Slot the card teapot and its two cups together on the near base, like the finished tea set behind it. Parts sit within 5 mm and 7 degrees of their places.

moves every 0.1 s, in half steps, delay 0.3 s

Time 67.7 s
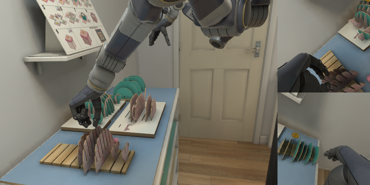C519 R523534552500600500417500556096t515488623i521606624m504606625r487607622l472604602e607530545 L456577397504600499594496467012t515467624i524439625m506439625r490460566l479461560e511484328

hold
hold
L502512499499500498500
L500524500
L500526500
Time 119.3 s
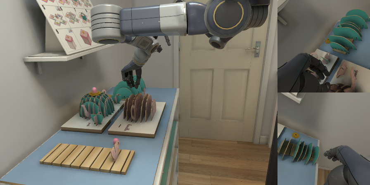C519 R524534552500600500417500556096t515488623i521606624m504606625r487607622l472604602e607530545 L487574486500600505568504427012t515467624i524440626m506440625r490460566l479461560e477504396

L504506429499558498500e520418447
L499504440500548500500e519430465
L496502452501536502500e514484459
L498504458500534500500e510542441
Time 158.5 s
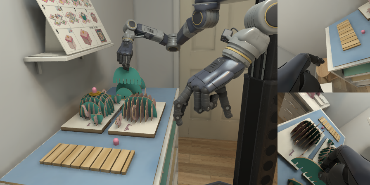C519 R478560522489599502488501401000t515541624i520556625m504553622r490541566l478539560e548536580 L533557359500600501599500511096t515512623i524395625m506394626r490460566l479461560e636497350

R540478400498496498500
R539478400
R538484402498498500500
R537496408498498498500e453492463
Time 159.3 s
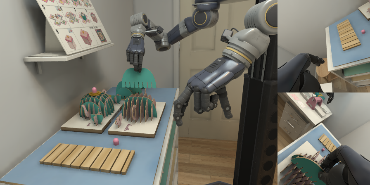C519 R495554479492600501493501400000t515541624i520556625m504553622r490541566l478539560e530533569 L533557359500600501599500511096t515512623i524395625m506394626r490460566l479461560e636497350

hold
hold
hold
hold
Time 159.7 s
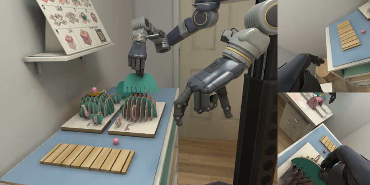C519 R496558476492600501493500400000t515541624i520556625m504553622r490541566l478539560e529536567 L533557359500600501599500511096t515512623i524395625m506394626r490460566l479461560e636497350

R500504502498500502500
R500512502
R502518502
R502520502
R502530500
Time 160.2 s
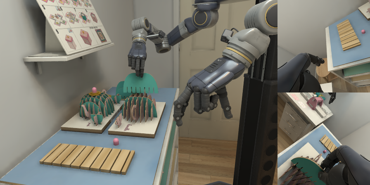C519 R496559476492600500493499400000t515541624i520556625m504553622r490541566l478539560e530536567 L533557359500600501599500511096t515512623i524395625m506394626r490460566l479461560e636497350

R502538500
R502542502
R502542502
R502542502e515516499
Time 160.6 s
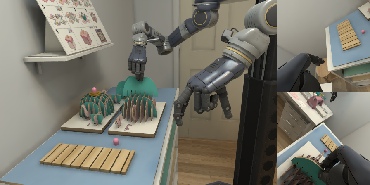C519 R495564476491600500493499400000t515541624i520556625m504553622r490541566l478539560e532540567 L533557359500600501599500511096t515512623i524395625m506394626r490460566l479461560e636497350

R502540502e514514501
R502530502
R502520500
R502510500
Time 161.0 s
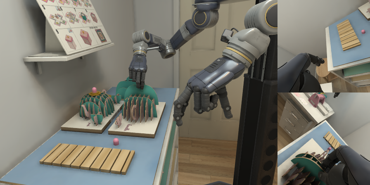C519 R495573476491600500493499400000t515541624i520556625m504553622r490541566l478539560e536544566 L533557359500600501599500511096t515512623i524395625m506394626r490460566l479461560e636497350

hold
hold
hold
Rt499494500i499503500m500504501
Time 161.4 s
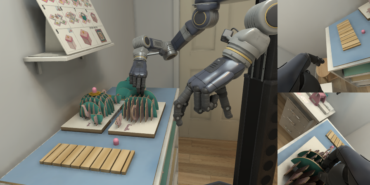C519 R495579476491600500493499400000t515541624i520556625m504553622r490541566l478539560e538547566 L533557359500600501599500511096t515512623i524395625m506394626r490460566l479461560e636497350

Rt499495500
Rt499495500i499503500m500504501
Rt499495500i500503500m500505501
Rt499498501i501503500m500503501
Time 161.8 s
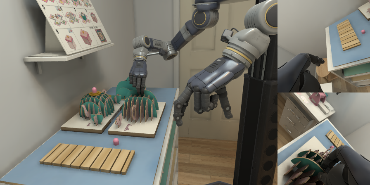C519 R495579476491600500493499400002t515539624i520557625m504555623r490541566l478539560e538547566 L533557359500600501599500511096t515512623i524395625m506394626r490460566l479461560e636497350

Ri501501500m500501501
Rt500501501
Rt501502500
Rt501503500
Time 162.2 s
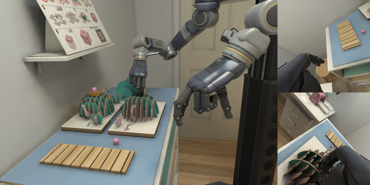C519 R495579476491600500493499400010t514534624i520560625m504560624r490541566l478539560e538547566 L533557359500600501599500511096t515512623i524395625m506394626r490460566l479461560e636497350

Rt502503499
hold
Rt501500499
R501498504t500495501i503501501m502502501
R499484514t500495501
R495472530498500498500m502501501
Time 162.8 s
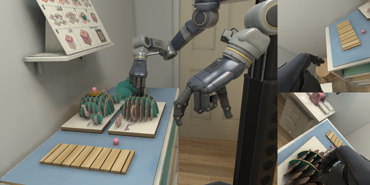C519 R495579476491600500493499400006t515538624i520560625m504559624r490541566l478539560e538547566 L533557359500600501599500511096t515512623i524395625m506394626r490460566l479461560e636497350

R487478557i501499500
R480488582500502498500
R477492595501502496500e535486534
R476494599501502496500e533484534
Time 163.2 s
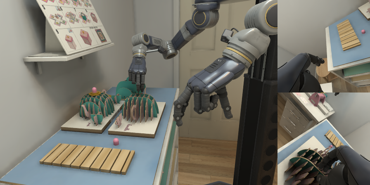C519 R494575481492600499493499400012t515533625i523561626m506561625r490541566l478539560e539545568 L533557359500600501599500511096t515512623i524395625m506394626r490460566l479461560e636497350

R476494599500502498500e530486529
R476494599500502498500e525486524
R474494599501502496500e518484520
R474496597501502496500e513484517
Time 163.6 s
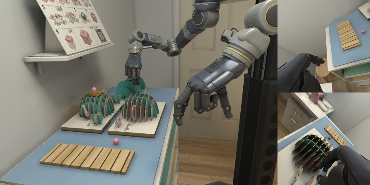C519 R489574501494600499491499400012t515533625i523560625m506561626r490541566l478539560e546543575 L533557359500600501599500511096t515512623i524395625m506394626r490460566l479461560e636497350

R476494597501502496500e507482514
R476494597501502496500e505478513
R476494597500504498500e499476514
R474498597500504498500e495476511
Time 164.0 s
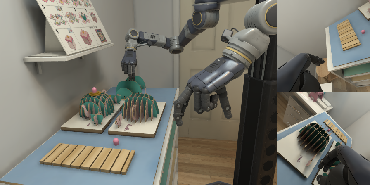C519 R483572523497600500490499401012t515533625i523560625m506561626r490541566l478539560e551540580 L533557359500600501599500511096t515512623i524395625m506394626r490460566l479461560e636497350

R478514589e490482506
R481528576500500498500
R490538547
R496538520
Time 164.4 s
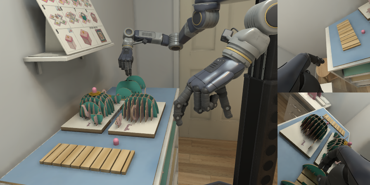C519 R477572544499600499487499401012t515533625i523560625m506561626r490541566l478539560e552535583 L533557359500600501599500511096t515512623i524395625m506394626r490460566l479461560e636497350

R501524506
hold
hold
hold
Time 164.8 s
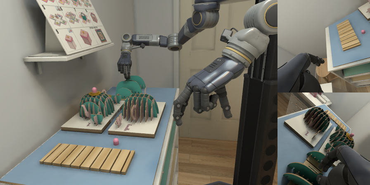C519 R475580553500600499487499401012t515533625i523560625m506561626r490541566l478539560e551536582 L532557359500600501599500511096t515512623i524395625m506394626r490460566l479461560e636497350

hold
hold
R502510498502502498500
R505522497
R505526497
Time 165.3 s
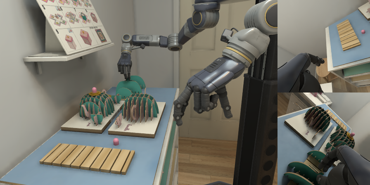C519 R475580553500600500487500401012t515533625i523560625m506561626r490541566l478539560e551536582 L533557359500600501599500511096t515512623i524395625m506394626r490460566l479461560e636497350

R502524500
R502522500
R502520500
R502510500
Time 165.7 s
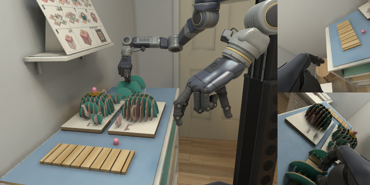C519 R475585553500600501486501401012t515533625i523560625m506561626r490541566l478539560e551538581 L533557359500600501599500511096t515512623i524395625m506394626r490460566l479461560e636497350

hold
hold
hold
hold
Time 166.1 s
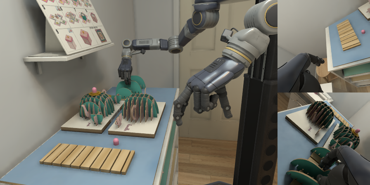C519 R475588553500600501486501401012t515533625i523560625m506561626r490541566l478539560e551539580 L533557359500600501599500511096t515512623i524395625m506394626r490460566l479461560e636497350

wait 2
Rt501509498i498494498m499494497
hold
Rt501508498i498494498m499494497
Rt501507499i499495499m499495498
Rt500506499i499495498m499495498
Ri499494497m499495497
